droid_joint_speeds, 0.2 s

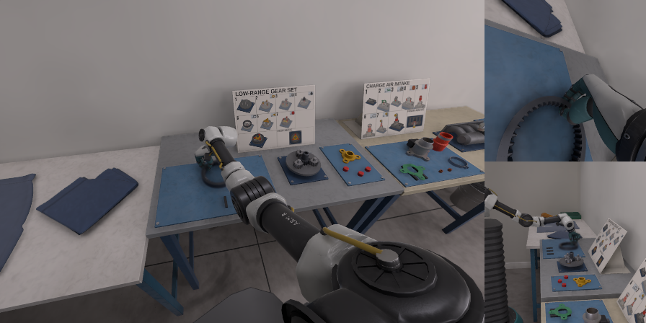R joints 51 8 44 29 -66 -42, 668 -247 14, 0 0 -100, 85 53 0, 8, tips 13 35 124, 17 58 125, 0 57 124, -10 40 60, -21 40 54. Torso joints 401. Base. Head -33 43. Camera 67 -48 640, 60 -40 -69, -54 -84 1

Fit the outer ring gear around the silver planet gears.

[-0.14, 0.05, 0.33, 0.11, -0.08, 0.03, 1.00, 0.000, 0.005, -0.006, 0.000, -0.005, -0.003, 0.000, 0.000, 0.000, 0.000, 0.002, -0.007, -0.001, 0.003, -0.007, 0.000, 0.000, 0.000, 0.00, 0.00, 0.00]
